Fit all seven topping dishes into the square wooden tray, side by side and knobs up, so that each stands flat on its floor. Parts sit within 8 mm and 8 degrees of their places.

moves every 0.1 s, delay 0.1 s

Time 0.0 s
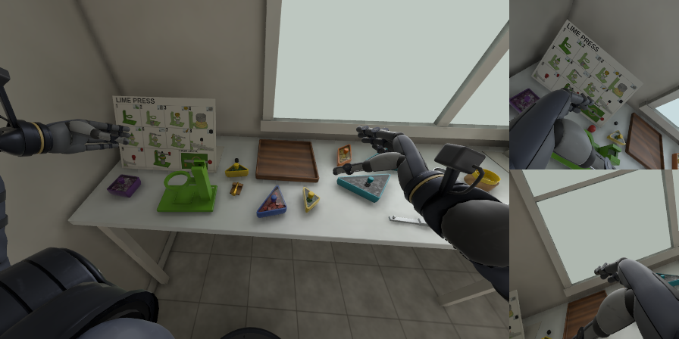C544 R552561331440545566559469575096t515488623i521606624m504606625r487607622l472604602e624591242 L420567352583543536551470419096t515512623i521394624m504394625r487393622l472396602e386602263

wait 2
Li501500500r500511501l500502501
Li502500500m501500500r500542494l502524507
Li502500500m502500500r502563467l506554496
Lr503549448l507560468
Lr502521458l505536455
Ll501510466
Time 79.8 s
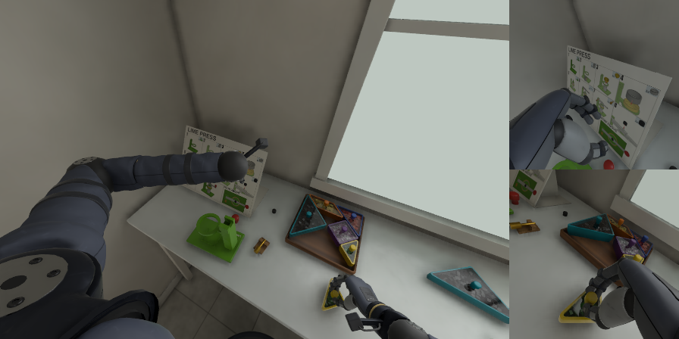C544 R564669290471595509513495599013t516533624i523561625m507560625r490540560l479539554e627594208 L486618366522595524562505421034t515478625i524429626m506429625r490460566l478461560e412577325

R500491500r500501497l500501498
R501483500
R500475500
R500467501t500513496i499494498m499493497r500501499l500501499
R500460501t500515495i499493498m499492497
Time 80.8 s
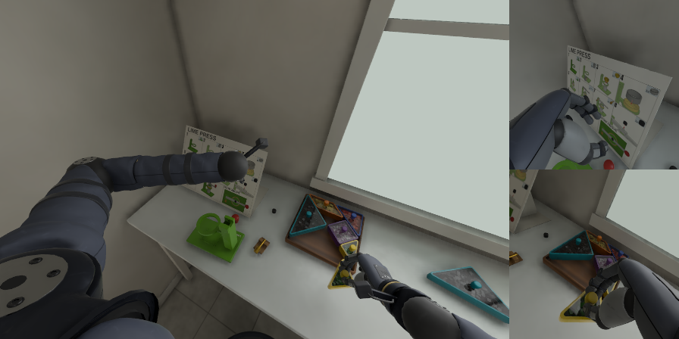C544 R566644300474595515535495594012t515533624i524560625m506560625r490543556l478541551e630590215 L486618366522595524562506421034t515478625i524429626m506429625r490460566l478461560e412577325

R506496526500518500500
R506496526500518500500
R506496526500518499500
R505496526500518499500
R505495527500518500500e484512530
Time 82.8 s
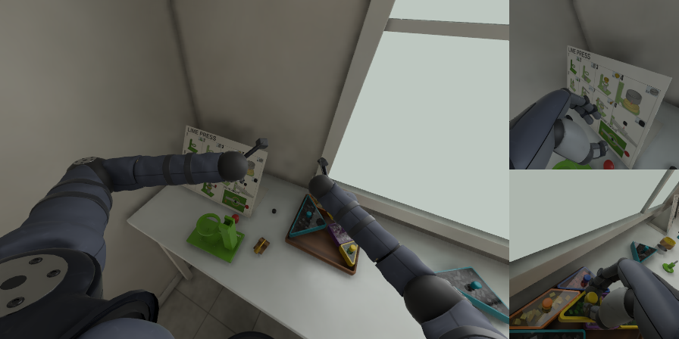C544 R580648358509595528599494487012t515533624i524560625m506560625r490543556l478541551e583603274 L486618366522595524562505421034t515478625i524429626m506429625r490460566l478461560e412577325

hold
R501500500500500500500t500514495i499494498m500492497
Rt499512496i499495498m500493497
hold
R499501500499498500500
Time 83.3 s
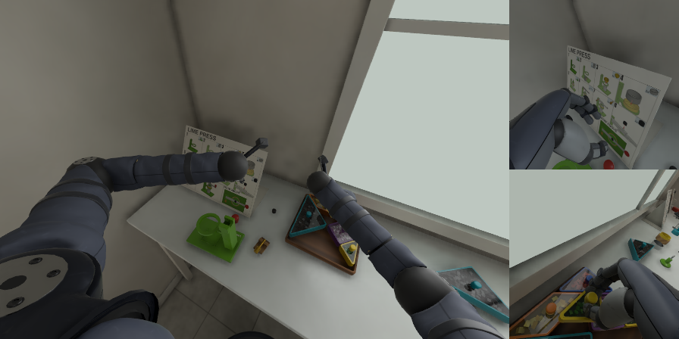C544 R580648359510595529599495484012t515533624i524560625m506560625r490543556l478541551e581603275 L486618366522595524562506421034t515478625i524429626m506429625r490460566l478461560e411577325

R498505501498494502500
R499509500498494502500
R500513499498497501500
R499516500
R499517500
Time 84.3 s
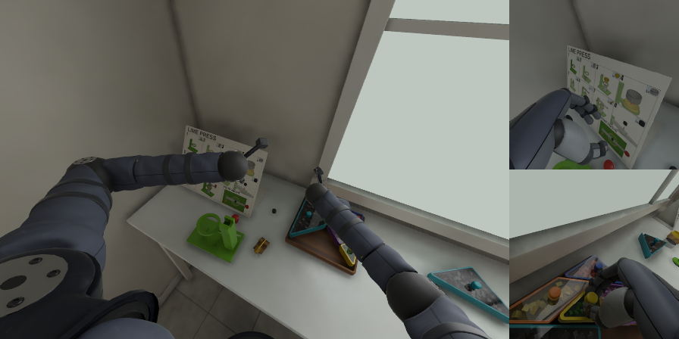C544 R579663359506596526600496491012t515533624i523560625m506559625r490543556l478541551e577606274 L486618366522595524562505421034t515478625i524429626m506429625r490460566l478461560e411577325

R500510500t500512496i499495498m500493497
R500507500
Rt500514496i499494498
Rt500516495i499493498m500492496
Rt501518494i499492498m500491496
hold
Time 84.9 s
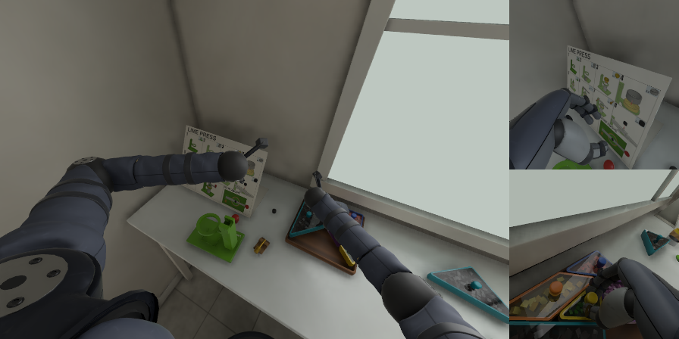C544 R579667359506596526600496491012t515533624i524560625m506560625r490543556l478541551e576606274 L486618366522595524562505421034t515478625i524429626m506429625r490460566l478461560e412577325

Rt500509498i499496499m500495499
Rt499500500i499500500m499500500
Rt500499500i500502500m500501500
Rt500498500i500503500m500503500
Rt500497500i500504500m500504500
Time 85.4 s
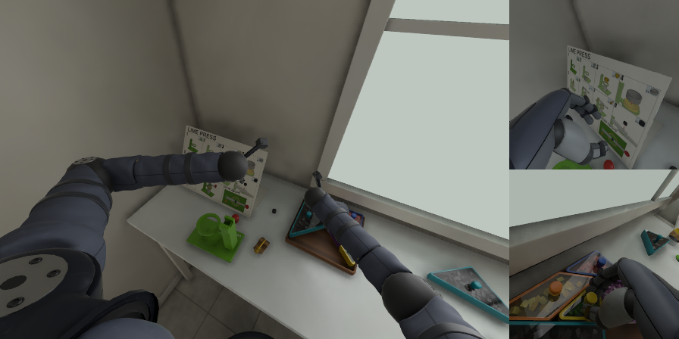C544 R579667359506596526600496491016t516531625i523563625m506561625r490543556l478541551e576606273 L486618366522595524562505421034t515478625i524429626m506429625r490460566l478461560e412577325

Rt500492500i500508500m500510500r500499502l500499501
Rt500492500m500511500r500497503l501497503
Rm500510500r500498506l501498505
Ri500502500m500503500r500499504
Rm500499500r500500503l500500502
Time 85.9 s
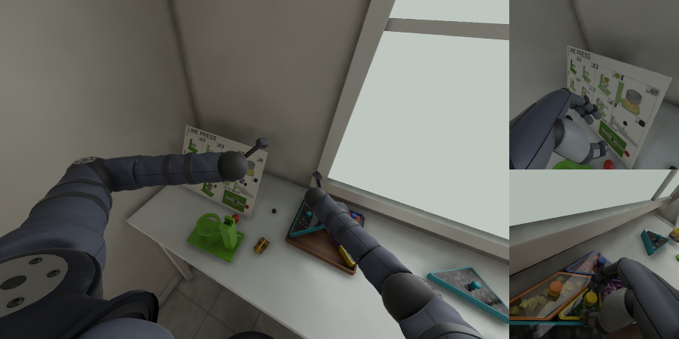C544 R579667359506596526600496491035t515522625i524571625m506574625r490540561l479539556e576606273 L486618366522595524562505421034t515478625i524429626m506429625r490460566l478461560e412577325

R501494500r500500502l500500502
R502484499r500500502
R508477495r500500502l500500502e518497494
R519477488501499500500r500500502e530499488
R530483480l501500502e537502479
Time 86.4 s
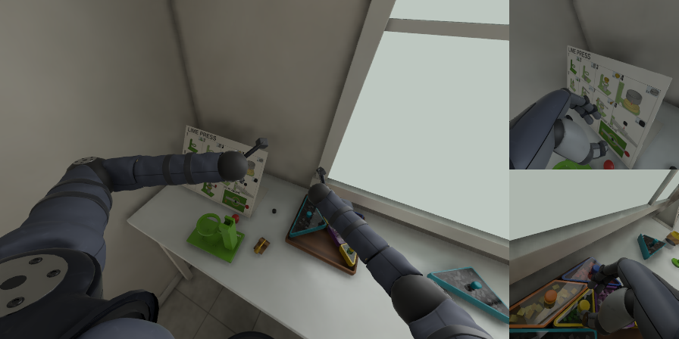C544 R584658357506596527600496492035t515522625i523571625m506572625r490540565l478539558e584606270 L487618366522595524562505421034t515478625i524429626m506429625r490460566l478461560e412577325

R539491474500498500500r500500502e539504472
R543494472e539502468
R543495472501498500500e537500466
R543495473e534498466
R543496472501498500500e532496465
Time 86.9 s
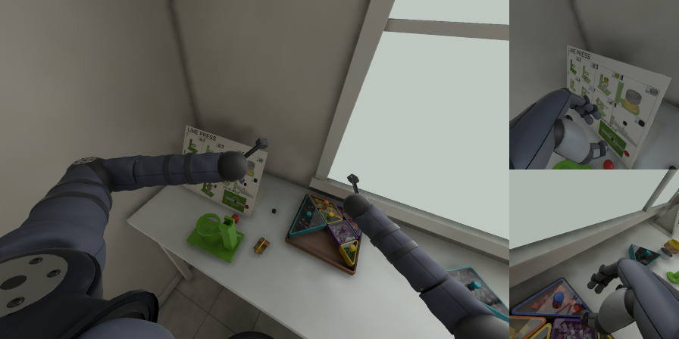C544 R606654342505596528600496495035t515522625i523571625m506572625r490540566l479539560e605607253 L486618366522595524562505421034t515478625i524429626m506429625r490460566l478461560e411577325

R543495472e531493465
R543495471500499500500e528490465
R543495472501498499500e525489465
R543496472e524487465
R543497471501499500500
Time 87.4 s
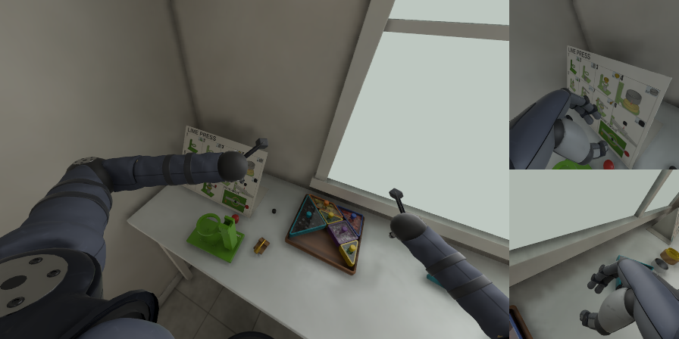C544 R633651325505595530600496498035t515522625i523571625m506572625r490540566l479539560e620601234 L486618366522595524562505421034t515478625i524429626m506429625r490460566l478461560e411577325

R544498472501498500500
R544500472
R543502472501499500500
R543506472501498500500e512482472
R542510472e509483475
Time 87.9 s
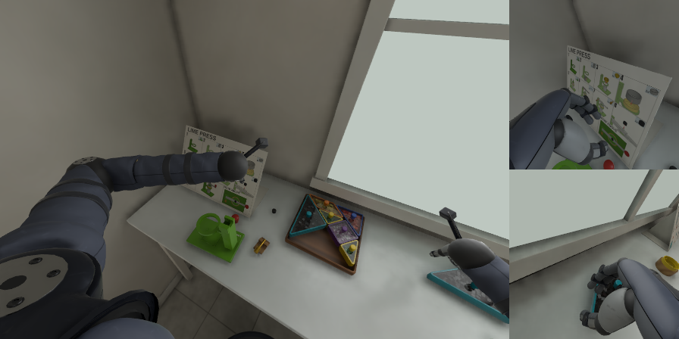C544 R657653309504595531600496502035t515522625i523571625m506572625r490540566l479539560e628592216 L486618366522595524562505421034t515478625i524429626m506429625r490460566l478461560e411577325

R541512473501499499500e506487479
R539514474501499499500
R535512477
R527509482500499500500
R517506489
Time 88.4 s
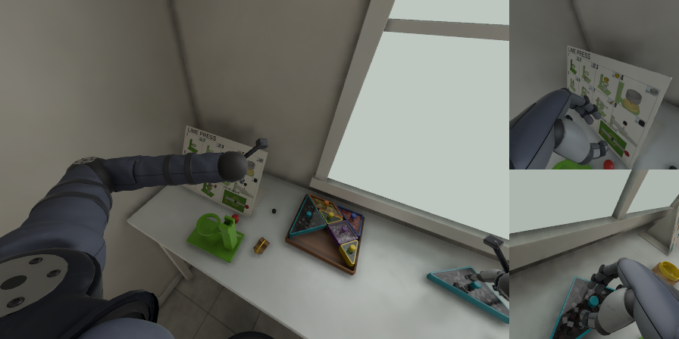C544 R674659298503595532600495504035t515522625i523571625m506572625r490540566l479539560e631587208 L486618366522595524562505421034t515478625i524429626m506429625r490460566l478461560e411577325

R507503495
R501500499500500499500
hold
hold
R500500500
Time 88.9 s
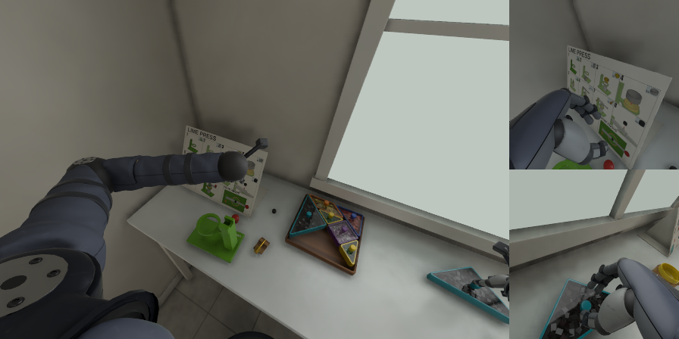C544 R677660297504595532600494504035t515522625i523571625m506572625r490540566l479539560e631587207 L486618366522595524562505421034t515478625i524429626m506429625r490460566l478461560e412577325

R500502500
R500513500
R500524501501500500500
R500521501
R500513500
R500506499
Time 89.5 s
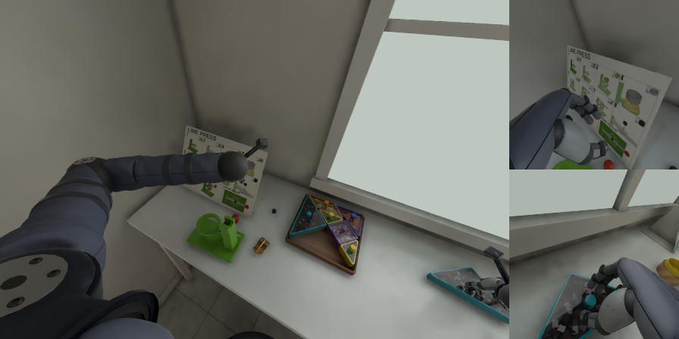C544 R677668297504594533600495504035t515522625i523571625m506572625r490540566l479539560e628592209 L486618366522595524562505421034t515478625i524429626m506429625r490460566l478461560e411577325

hold
hold
Rt500506500i500496500m500495500
hold
Rt500506500i500496500m500495500
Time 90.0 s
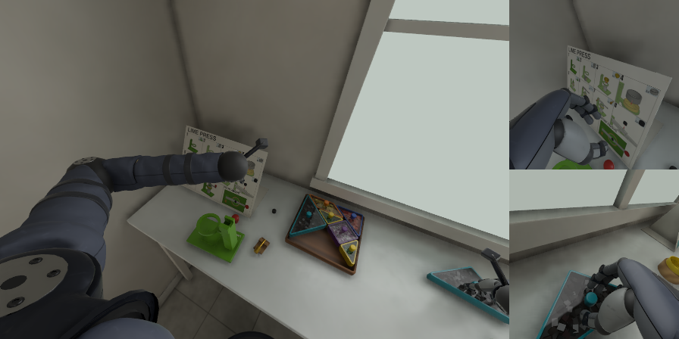C544 R677669297504594533600494504027t515526625i523568625m506568625r490540566l479539560e628592209 L486618366522595524562505421034t515478625i524429626m506429625r490460566l478461560e412577325

Rt500505500i500496500m500495500
Rt499505500i500496500m500495500
Rt499504500i500496500m500495500
Rt500500499i500496500m500495500
R500500500i500496500m500495500
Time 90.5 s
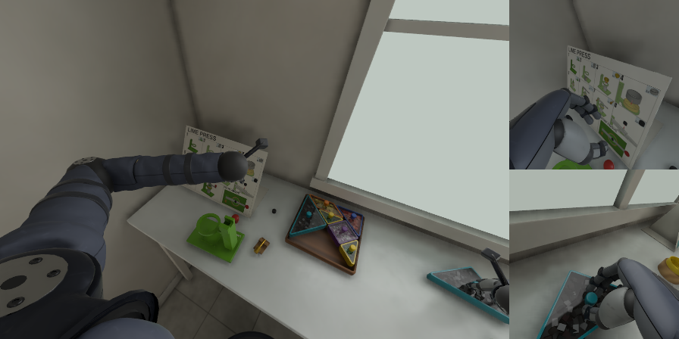C544 R677669297504594533600494504017t515531625i524563625m506562625r490540566l479539560e628592209 L486618366522595524562505421034t515478625i524429626m506429625r490460566l478461560e412577325

Ri500495500m500500499
Ri500495500m500501499
Rt500502500i500499500m500498500
Rt501509498i499497498m500494499r500501498l500500498
Rt501511497i499496498m500494498r500500497l500500497
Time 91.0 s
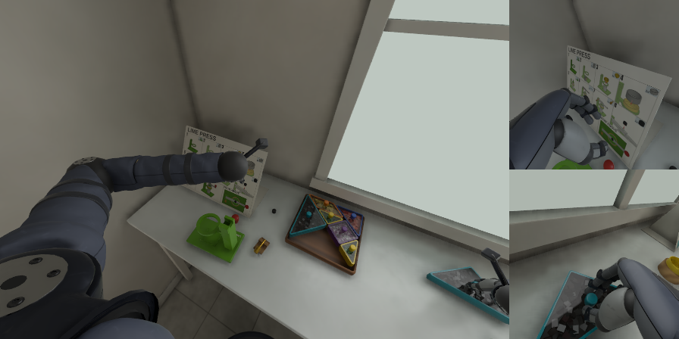C544 R677669297504594533600494504014t515530624i524559625m506560625r490540566l479539559e628592209 L486618366522595524562505421034t515478625i524429626m506429625r490460566l478461560e412577325

Rt501512497i499495498m500494498
Rm499494497r500500497l501500497
Rt501513496i499494498m499493497r500500497
Rl501501498
Rr499500497l500500498
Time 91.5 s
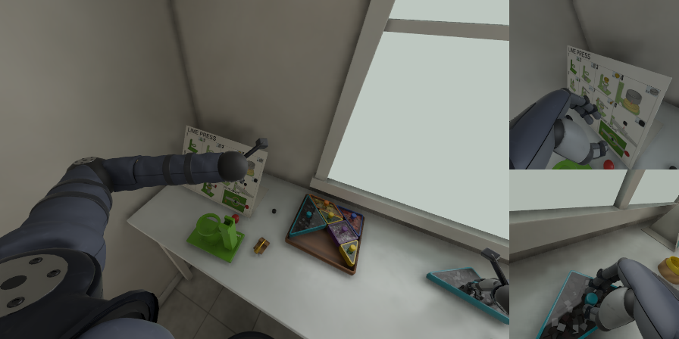C544 R676669297504594533600494504012t515531624i524559625m506559625r491540561l480539555e628592209 L486618366522595524562505421034t515478625i524429626m506429625r490460566l478461560e412577325

R500497500t501513496l500500498
R500491500r500501497l500500498
R501482500t501515496i499493498m500492497l500501498
R500474500t502516495i498492497m500491496r500501498
R499465500t502517495r499501498l500501499e509480492
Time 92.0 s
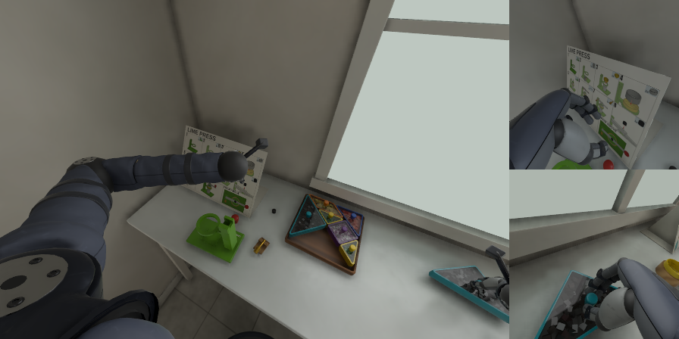C544 R676663297504594533600494504012t515532624i524559625m506559625r490541557l479540552e629589207 L486618366522595524562506421034t515478625i524429626m506429625r490460566l478461560e411577325

R498457500t502518494i498491497m499490496l500501499e510476491
R489459503r500501499e507481492
R472469509500499501500e503490496
R459480513500498500500e501498502
R454488515500498500500
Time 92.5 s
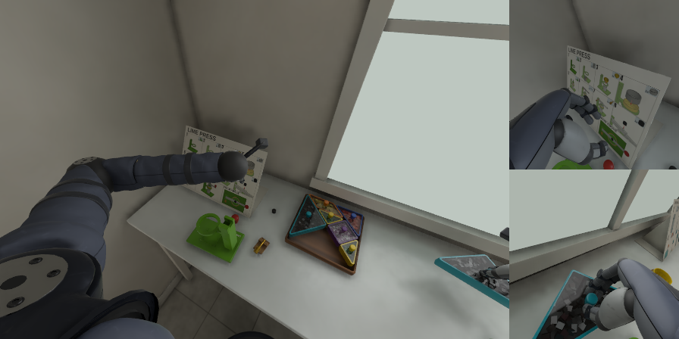C544 R663644301504594533600494505012t515532624i523558625m505558625r490542556l478541551e633581205 L486618366522595524562506421034t515478625i524429626m506429625r490460566l478461560e411577325

R451493516500498500500
R450494516500498500500
R451495516500498500500
R451495516500498501500
R451494516500498501500e493515522
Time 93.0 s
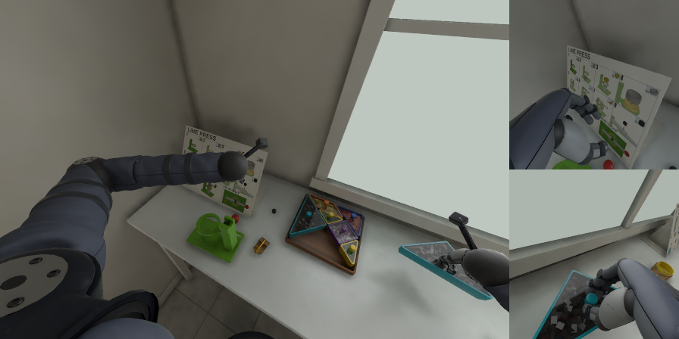C544 R638642309502594533599495508012t515532624i523558625m505558625r490542556l478541551e630590212 L486618366522595524562506421034t515478625i524429626m506429625r490460566l478461560e411577325

R451494516500498500500e492514525
R451494516500498500500
R451495516500498500500t501518494r499501500l500501500
R451497516500498500500
R450498516500498500500
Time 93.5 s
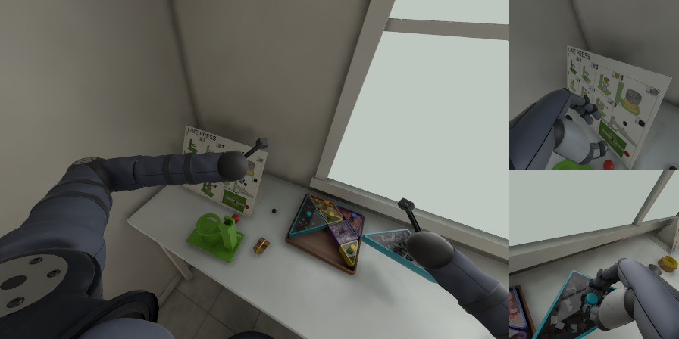C544 R611640318501594533599494512012t515532624i523558625m505558625r490543556l478542551e622600227 L486618366522595524562506421034t515478625i524429626m506429625r490460566l478461560e411577325

R451499515500498500500e479516532
R451502515500498500500e478514532
R452505516500498500500e475514531
R452510515500498501500e472515528
R453512514500498500500e470514526
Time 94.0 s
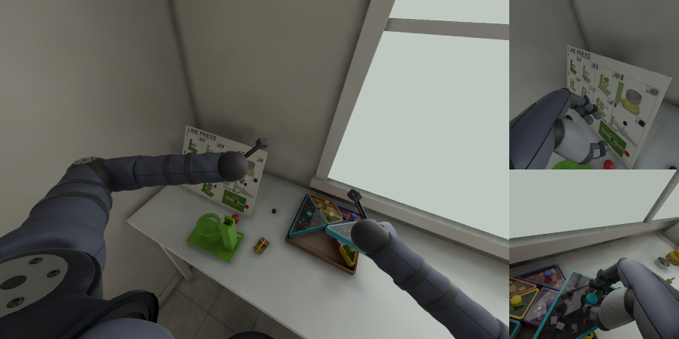C544 R584642326500594533599495515012t515532624i523558625m505558625r489543556l478542551e609609244 L486618366522595524562506421034t515478625i524429626m506429625r490460566l478461560e411577325

R455512514500498500500e470512524
R461510512500498500500e473509520
R470508509e478506515
R481505506
R492501502t500518494i499492497m501490495
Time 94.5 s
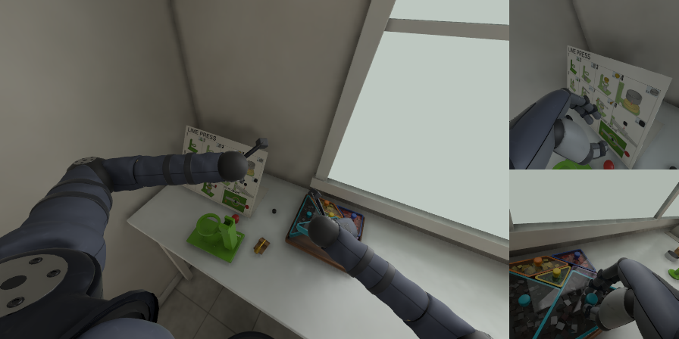C544 R565648333500594533598494518012t515532624i523558625m505558625r489543556l478542551e595613254 L487618366522595524562505421034t515478625i524429626m506429625r490460566l478461560e412577324

hold
hold
hold
R499502500499496499500
R499506500498494498500
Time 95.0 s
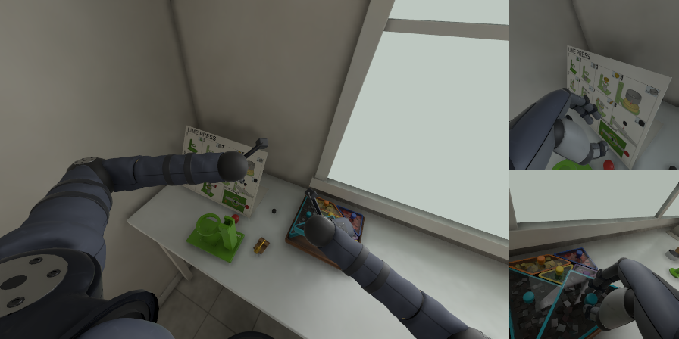C544 R565649333499595532597494522012t514532624i524558625m507559625r489543556l478542551e595614254 L486618366522595524562505421034t515478625i524429626m506429625r490460566l478461560e412577325

R499510500498496499500
R500513499
R500515499
R500516499
R499517499
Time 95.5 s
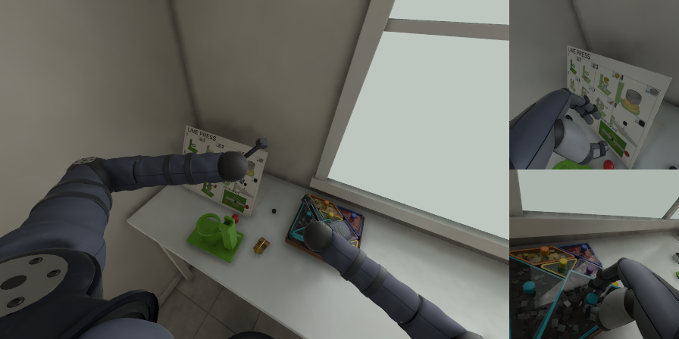C544 R565657333499595530597493524012t514532624i524558625m507559625r489543556l478542551e594615252 L486618366522595524562505421034t515478625i524429626m506429625r490460566l478461560e411577325

R500516500e499502498
R500515500e499501499
R500513500t502518494e498502498
R500511499e498503498
R500508499e499502499
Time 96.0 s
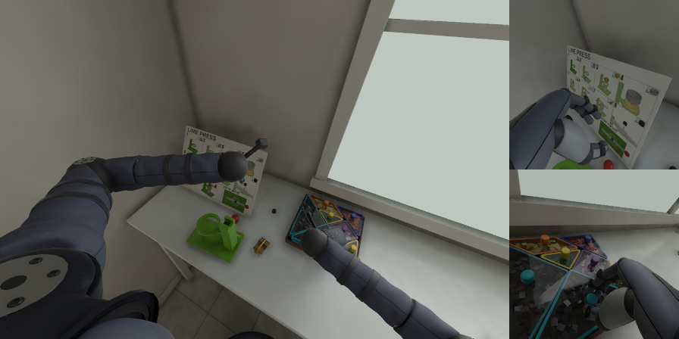C544 R565665333499595531597493524012t515531624i524558625m507558625r489543556l478542551e593617251 L486618366522595524562505421034t515478625i524429626m506429625r490460566l478461560e411577325

R500504499
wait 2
R500500499t501514496i499494498m499492496
Rt500505499i500498500m500497499
Rt500499500i500501500m500501500
Rt500498500i500502500m500502500
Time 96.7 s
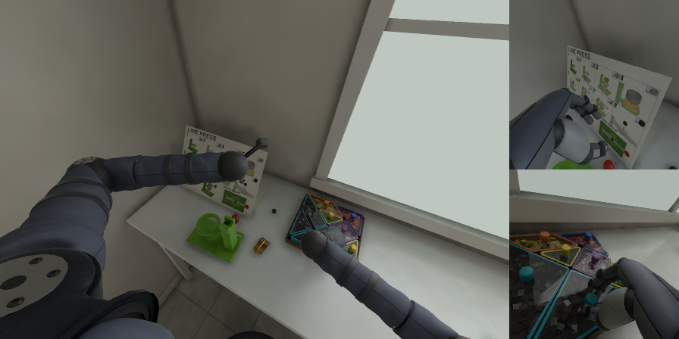C544 R565667333499595531597493524016t516529624i524560625m507560626r489543556l478542551e593617251 L486618366522595524562505421034t515478625i524429626m506429625r490460566l478461560e412577325

Rt500497500i500503500m500503500
Rt500496500i500504500m500504500
Rt500492500i499510500m500511500r500499502l501498502
Rt500495500r500498506l500499503
Rm499506500r501498506l501498505
Rr500500502l500499503
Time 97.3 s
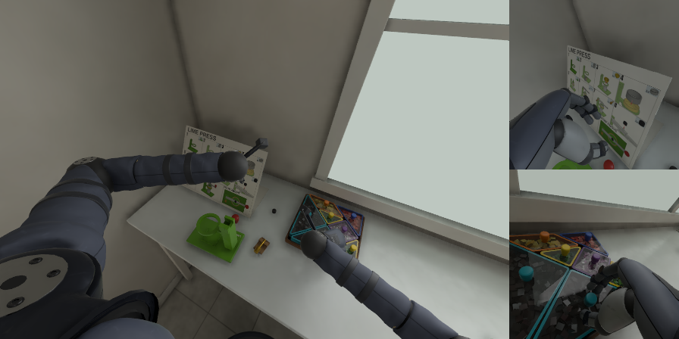C544 R565667333499595531597493524033t515523624i524571625m507571625r490540562l478540555e593617251 L486618366522595524562505421034t515478625i524429626m506429625r490460566l478461560e412577325

R500499500i500501500r500500502l501498503
R500490500r500500502l501499503
R500480500
R500472500r500500502
R500465500r500500502l500500501
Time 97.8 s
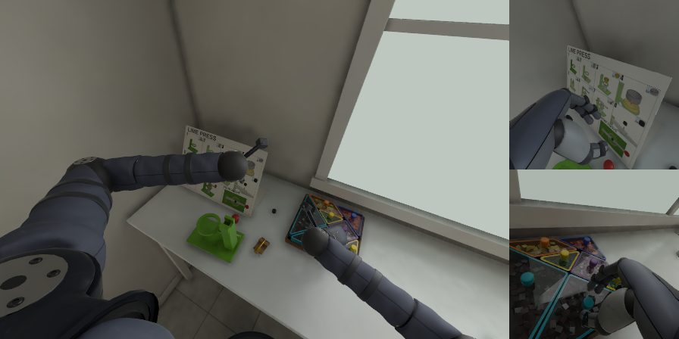C544 R565659333499595531597494524034t515522624i524571625m506572626r490540564l479539558e594616251 L486618366522595524562505421034t515478625i524429626m506429625r490460566l478461560e412577325

R500459501e507489510
R500455500e508486512
R500453498e506487512
R499456495e509483514
R497469486500499500500e527459521
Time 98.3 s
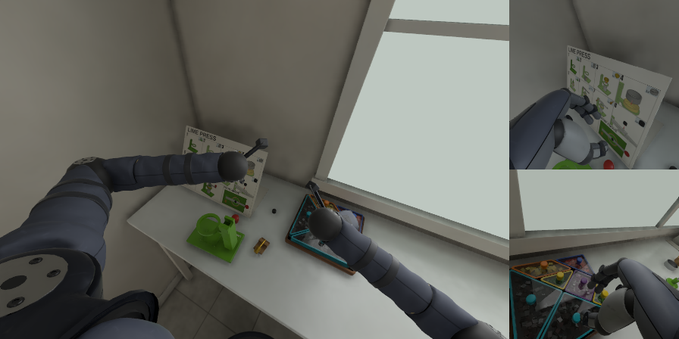C544 R565635332499595531597494524034t515522624i524571625m506572626r490540566l479539559e599608258 L486618366522595524562505421034t515478625i524429626m506429625r490460566l478461560e412577325

R497484476e538440523
R500492469e532441518
R500496463499501500500e522451512
R498499461e514460509
R498501466e508471506
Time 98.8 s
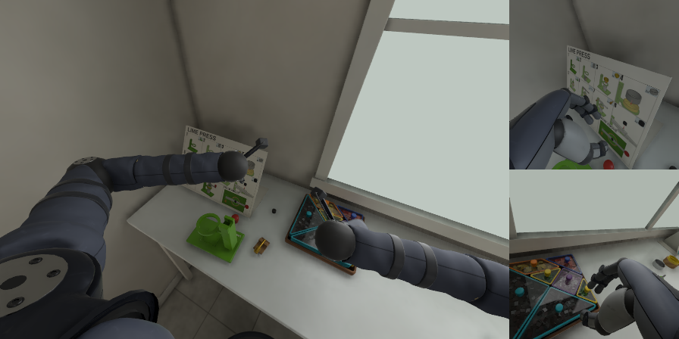C544 R563629315499595532597493524034t515522624i524571625m506572626r490540566l479539559e613580266 L486618366522595524562506421034t515478625i524429626m506429625r490460566l478461560e411577325

R498502475e504480505
R499501487e501490503
Re500497501
hold
R500501500
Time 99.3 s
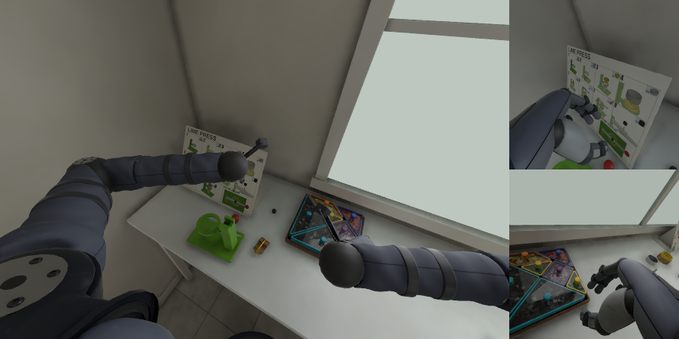C544 R563630308499595531597493524034t515522624i524571625m506572626r490540566l479539559e614575268 L486618366522595524562505421034t515478625i524429626m506429625r490460566l478461560e411577325

hold
hold
hold
hold
hold
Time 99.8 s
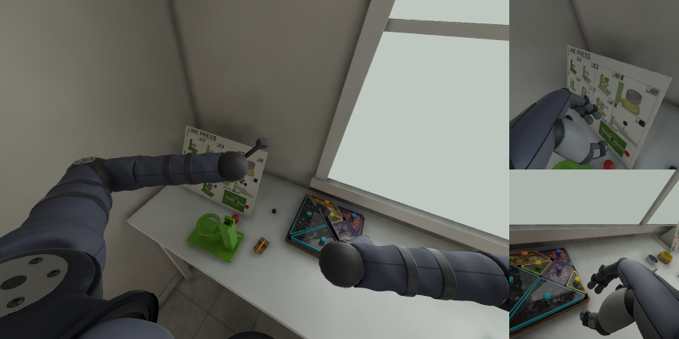C544 R563630308499595531597493524034t515522624i524571625m506572626r490540566l479539559e614575268 L486618366522595524562505421034t515478625i524429626m506429625r490460566l478461560e412577325

hold
hold
hold
hold
hold
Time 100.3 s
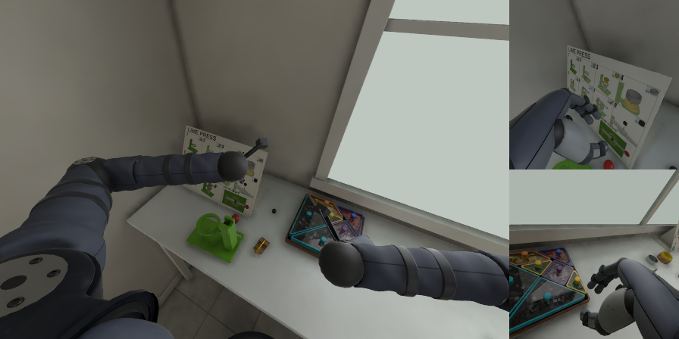C544 R563630308499595531597493524034t515522624i524571625m506572626r490540566l479539559e614575268 L486618366522595524562505421034t515478625i524429626m506429625r490460566l478461560e412577325

done
